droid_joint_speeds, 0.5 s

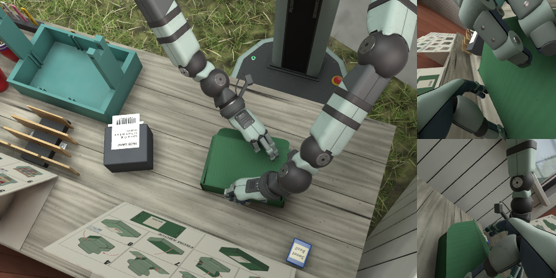R joints 103 17 34 99 -23 14 -75, 522 47 106, 22 37 -90, 47 77 43, 81, tips 15 -25 96, 18 85 105, 3 86 105, -8 33 56. L joints 93 7 35 46 -3 -35 -89, 652 51 65, 18 2 -98, -19 98 -2, 70, tips 12 2 105, 20 -80 106, 6 -80 105, -8 -33 55. Torso joints 717. Base. Camera 880 149 1111, -30 -22 -93, -36 93 -10

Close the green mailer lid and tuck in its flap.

[0.03, 0.02, -0.01, 0.06, 0.00, 0.03, -0.01, 0.00, 0.000, 0.000, 0.000, 0.000, 0.000, 0.000, 0.000, 0.000, 0.000, 0.000, 0.000, 0.000, 0.00, 0.00, 0.03, -0.01, 0.06, -0.22, 0.12, 0.12, 0.000, 0.000, 0.000, -0.002, -0.003, 0.000, 0.000, 0.000, 0.000, 0.000, 0.000, 0.000, 0.000, 0.000, 0.000, 0.000]
